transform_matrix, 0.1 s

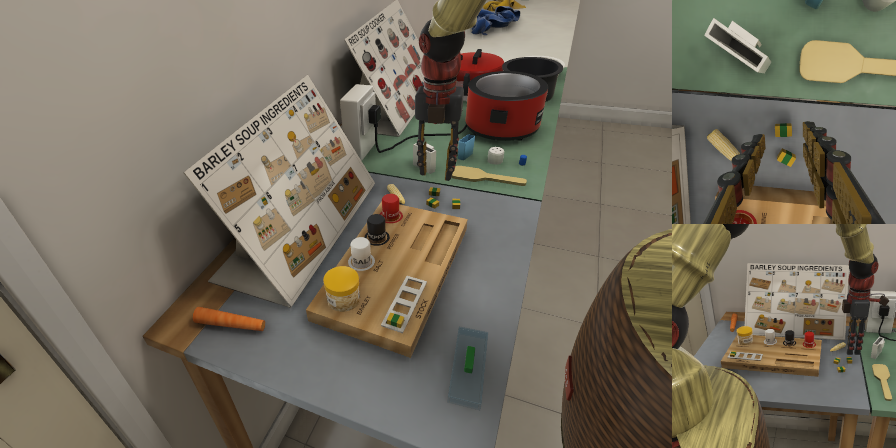R 471 -437 73, -1 1 -100, -100 -3 1, 44. Camera 343 437 618, 32 -72 -62, -94 -34 -9
matrix: 0.032 -0.999 -0.011 0.471 -0.999 -0.032 0.009 -0.437 -0.010 0.010 -1.000 0.073; gripper: 0.044

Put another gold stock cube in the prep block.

matrix: 0.032 -0.999 -0.010 0.471 -0.999 -0.032 0.007 -0.436 -0.008 0.010 -1.000 0.062
